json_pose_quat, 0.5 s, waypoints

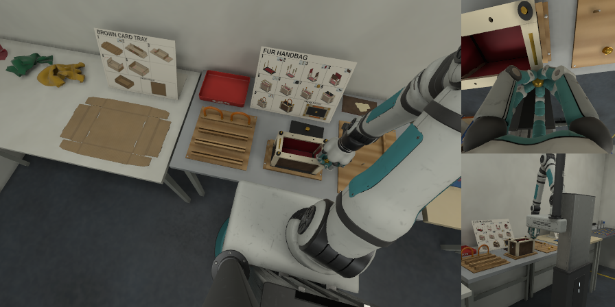R 384 -102 152, 0 1 -100, -88 -47 -1, 14, tips 0 -15 146, 13 -9 145, 11 10 145, -5 14 146, -15 -2 146. Base. Camera -2 200 938, 38 9 -92, 24 -97 0
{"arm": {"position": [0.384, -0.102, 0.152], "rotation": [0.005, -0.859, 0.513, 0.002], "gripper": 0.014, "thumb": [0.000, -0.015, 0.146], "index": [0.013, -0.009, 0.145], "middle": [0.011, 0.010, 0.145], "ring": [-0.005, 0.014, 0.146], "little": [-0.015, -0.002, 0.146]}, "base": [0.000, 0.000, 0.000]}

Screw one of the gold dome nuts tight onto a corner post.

{"arm": {"rotation": [0.004, -0.856, 0.517, 0.003], "gripper": 0.000, "thumb": [0.001, 0.000, 0.137], "index": [-0.002, 0.010, 0.132], "middle": [-0.006, -0.002, 0.133], "ring": [-0.003, -0.012, 0.131], "little": [0.008, -0.007, 0.133]}}
